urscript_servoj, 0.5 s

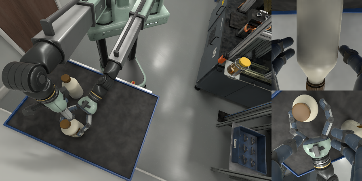R joints 29 109 270 0 -109 135, 622 -486 1181, 0 0 -100, -96 -28 0, 50, tips 0 -34 145, 12 33 146, -12 33 146. L joints -44 84 272 52 -20 -146, 658 -515 1062, 47 -83 -30, 87 49 0, 82, tips 0 50 146, 12 -49 146, -12 -49 147. Torso joints 693. Camera 840 -351 1705, -34 24 -91, 40 91 10
servoj([0.5022, 1.9007, 0.270, -0.0044, -1.9012, 2.3559]) # right
rq_move(153) # right
set_thumb([0.000, -0.034, 0.145]) # right
set_index([0.012, 0.033, 0.146]) # right
set_middle([-0.012, 0.033, 0.146]) # right
servoj([-0.7732, 1.4731, 0.272, 0.9147, -0.3412, -2.5421]) # left
rq_move(90) # left
set_thumb([0.000, 0.050, 0.146]) # left
set_index([0.012, -0.049, 0.146]) # left
set_middle([-0.012, -0.049, 0.147]) # left
set_torso([0.693])

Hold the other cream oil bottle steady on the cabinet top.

rq_move(151) # left
set_thumb([0.000, 0.040, 0.146]) # left
set_index([0.012, -0.038, 0.147]) # left
set_middle([-0.012, -0.038, 0.147]) # left
